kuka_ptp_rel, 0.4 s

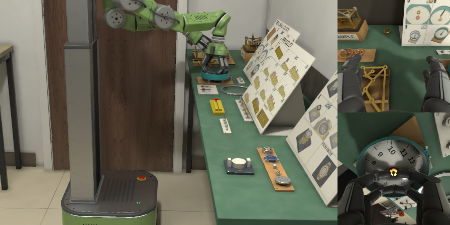R joints -29 7 43 41 38 -123 103, 479 -4 31, -9 -15 -99, 85 -53 0, 10, tips 18 -13 131, 18 13 131, -18 6 129, -18 -6 129. L joints 20 -41 39 94 41 -50 69, 500 269 95, 82 -3 -57, -4 -100 0, 126, tips 18 79 144, 18 -79 144, -18 -79 144, -18 79 144. Torso joints 793. Base. Camera 267 -2130 587, 0 94 -33, 100 0 2

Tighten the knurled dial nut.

R: PTP_REL {A1 2.21, A2 -0.57, A3 4.63, A4 -6.27, A5 5.64, A6 2.54, A7 41.39}
R: GRIP(0.0)
L: PTP_REL {A1 0.04, A2 0.08, A3 -0.11, A4 -0.11, A5 0.08, A6 0.12, A7 -0.17}
SET_torso({t1 0.9})
